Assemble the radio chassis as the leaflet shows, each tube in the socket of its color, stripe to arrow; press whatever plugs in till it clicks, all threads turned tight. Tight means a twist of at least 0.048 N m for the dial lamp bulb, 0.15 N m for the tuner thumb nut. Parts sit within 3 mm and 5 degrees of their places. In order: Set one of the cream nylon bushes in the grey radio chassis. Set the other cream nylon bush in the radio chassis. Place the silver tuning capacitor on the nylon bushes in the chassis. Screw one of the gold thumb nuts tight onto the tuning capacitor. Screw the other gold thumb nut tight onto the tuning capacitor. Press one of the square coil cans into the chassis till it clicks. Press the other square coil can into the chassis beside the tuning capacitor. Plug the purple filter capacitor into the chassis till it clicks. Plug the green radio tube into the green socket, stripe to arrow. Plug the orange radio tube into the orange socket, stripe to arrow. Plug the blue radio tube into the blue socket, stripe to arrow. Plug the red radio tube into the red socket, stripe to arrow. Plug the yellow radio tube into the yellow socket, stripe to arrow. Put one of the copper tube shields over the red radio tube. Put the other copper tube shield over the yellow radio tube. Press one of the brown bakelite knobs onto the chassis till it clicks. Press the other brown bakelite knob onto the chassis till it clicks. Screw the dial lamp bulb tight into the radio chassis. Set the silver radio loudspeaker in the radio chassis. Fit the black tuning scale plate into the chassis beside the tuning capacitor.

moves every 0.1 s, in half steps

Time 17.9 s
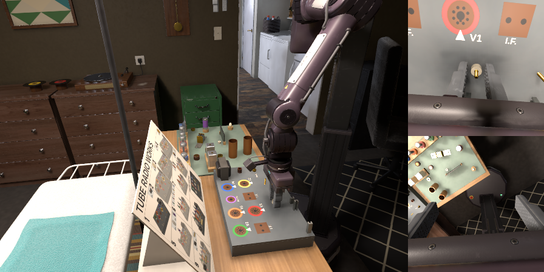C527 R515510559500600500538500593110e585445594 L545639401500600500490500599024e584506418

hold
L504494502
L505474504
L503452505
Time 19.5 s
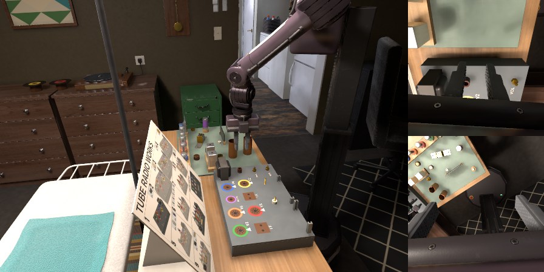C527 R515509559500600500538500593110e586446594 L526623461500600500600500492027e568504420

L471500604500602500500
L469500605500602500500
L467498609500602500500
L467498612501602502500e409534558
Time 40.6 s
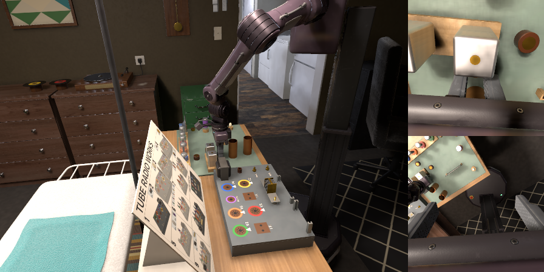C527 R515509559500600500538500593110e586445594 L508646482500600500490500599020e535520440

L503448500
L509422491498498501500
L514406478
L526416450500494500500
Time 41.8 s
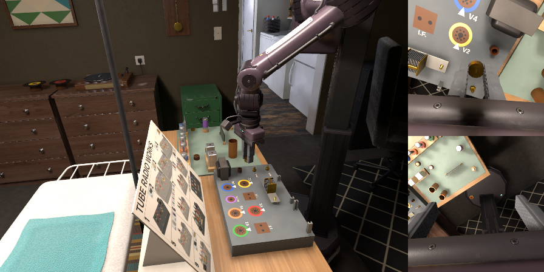C527 R515509559500600500538500593110e585445595 L531621432500600500458500591020e585502418

L557498383500476500500
L553496388500480500500
L550498398498484501500
L537510425498488501500
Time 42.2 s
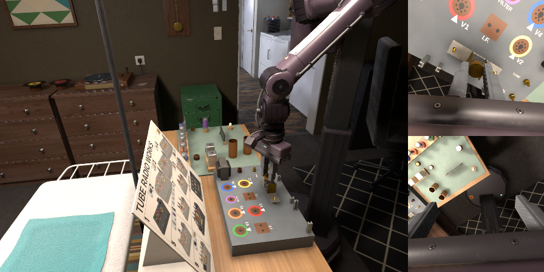C527 R515509559500600500538500593110e585445594 L542621408500600500444500583020e595499418

L525524453e489516498
L510534480500498500500e480524497
L502538496
L501528502
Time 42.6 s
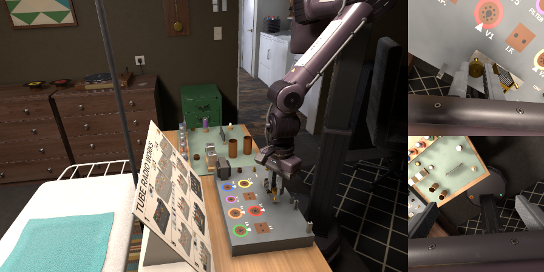C527 R515510559500600500538500593110e585446594 L545629401500600500442500581020e592502418

L504512502
hold
L504498502
hold
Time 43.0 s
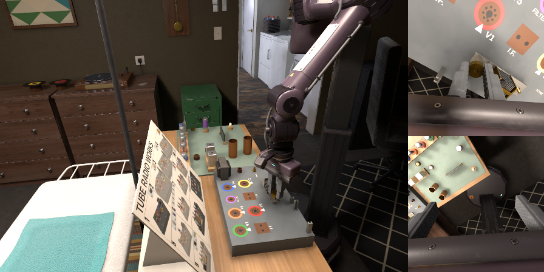C527 R515509559500600500538500593110e586446594 L545631401500600500442500581020e591503418

hold
hold
L503500500
L503504500
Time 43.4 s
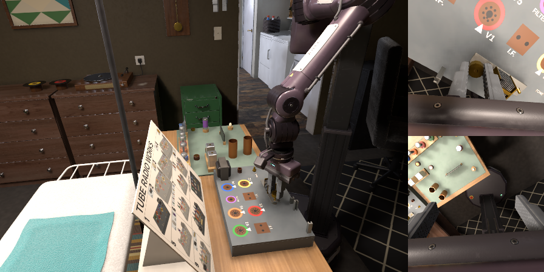C527 R515509559500600500538500593110e586446594 L545631401500600500442500581020e591503418

L503508500
hold
hold
L501498502
hold
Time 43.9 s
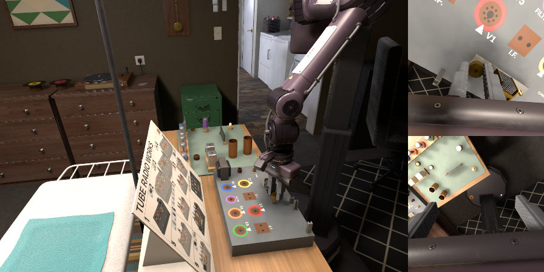C527 R515509559500600500538500593110e586446594 L545632401500600500442500581020e590504418

hold
L501502502
L501508502500508500500
L501506502498546501500
L501502502500588500500
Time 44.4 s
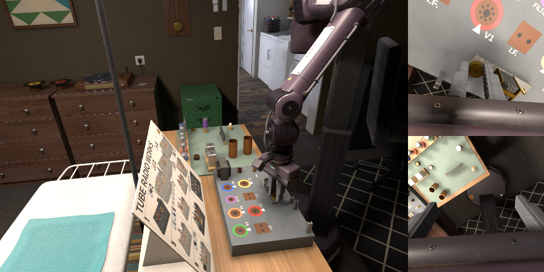C527 R516509559500600500538500593110e586446594 L545633401500600500454500589020e588503418

L501502502500608500500
L501502502500610500500
L501502502500610500500e472490503
L501502502500612500500
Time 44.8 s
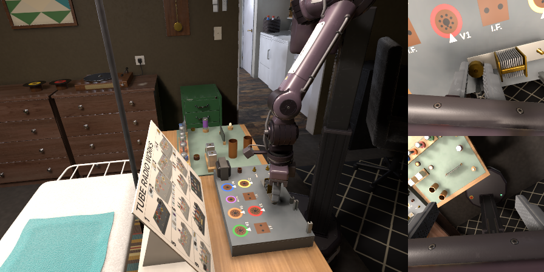C527 R515510559500600500538500593110e585446594 L545633401500600500533500594020e582499418

L501502502500612500500
L501502502500612500500
L502502503500612500500
L502502503500612500500e478496503
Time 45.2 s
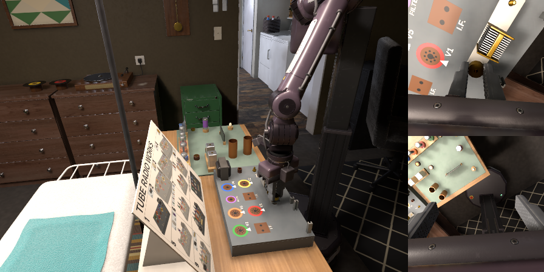C527 R515509559500600500538500593110e585446594 L545633401500600500593500537020e576496419

L502502503500612500500
L504502502502612499500
L504502502502612499500
L504502502500610500500e485500503
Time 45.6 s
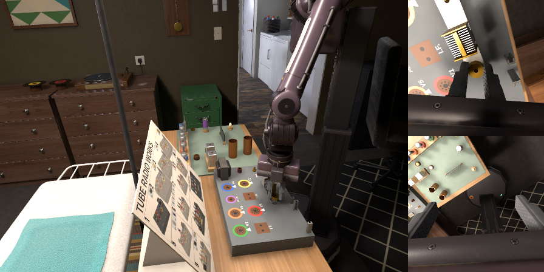C527 R515509559500600500538500593110e585446594 L545633401500600500590500456020e572494420

L504502502500610500500
L504502502500612500500
L504502502500612500500
L504502502502612499500
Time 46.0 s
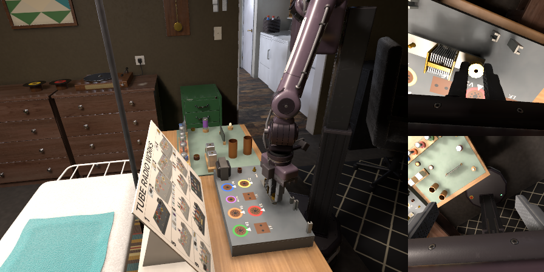C527 R515509559500600500538500593110e586446594 L545633401500600500527500404020e569493421

L504502502502612499500e487506502
L504502502500612500500
L504502502500612500500
L504502502500612500500
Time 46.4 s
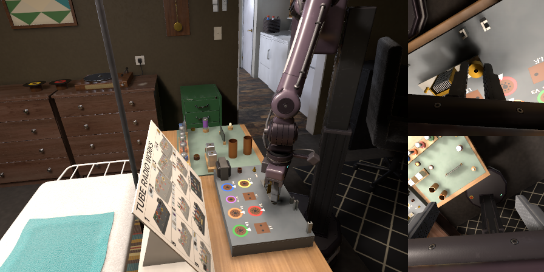C527 R515509559500600500538500593110e585446594 L545633401500600500446500416020e567493422

L504502502500610500500
L504502502500610500500
L503502500502612499500
L503502500502604499500e491508501
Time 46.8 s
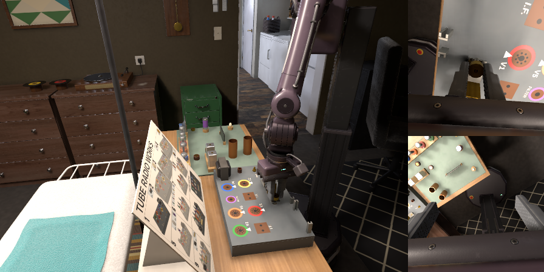C527 R515509559500600500538500593110e585446594 L545633401500600500401500484020e564492423

L503502500500564500500
L503502500500524500500
hold
hold
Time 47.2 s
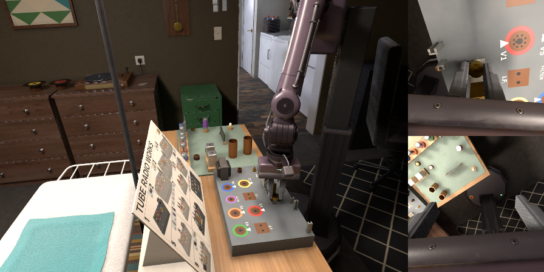C527 R515509559500600500538500593110e586446594 L545633401500600500401500513020e564492423

L503502500500500500510
hold
hold
hold
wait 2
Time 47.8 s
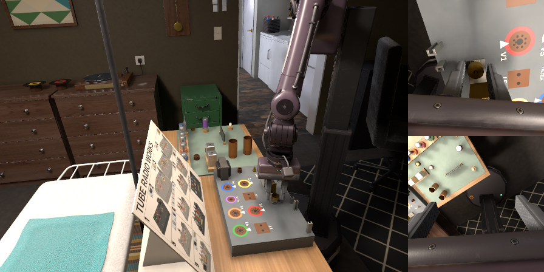C527 R515510559500600500538500593110e586446594 L545634401500600500401500513030e564493423

L504496502500498500500
L504496502500484500500
L504496502500466500500
L503498500500432500500
